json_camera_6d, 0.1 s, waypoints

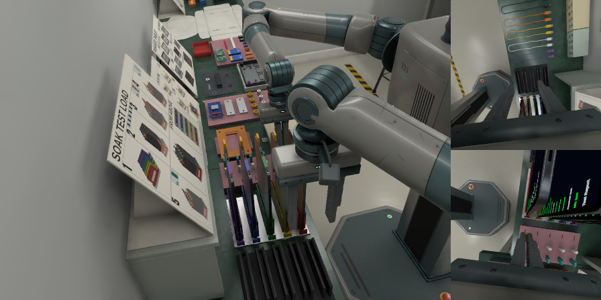R 181 3 1145, 12 84 53, -99 17 -3, 5. L 156 122 658, 11 75 65, -98 17 -4, 60. Camera 893, -11 -75 -65
{"right": {"position": [0.181, 0.003, 1.145], "rotation": [0.114, 0.514, -0.850, -0.986, 0.165, -0.033], "gripper": 0.005}, "left": {"position": [0.156, 0.122, 0.658], "rotation": [0.140, 0.640, -0.756, -0.984, 0.174, -0.035], "gripper": 0.060}}

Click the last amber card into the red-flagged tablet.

{"right": {"position": [0.173, -0.058, 1.085], "rotation": [0.115, 0.515, -0.850, -0.984, 0.173, -0.029], "gripper": 0.000}, "left": {"position": [0.156, 0.123, 0.658], "rotation": [0.144, 0.638, -0.757, -0.984, 0.177, -0.038], "gripper": 0.060}}
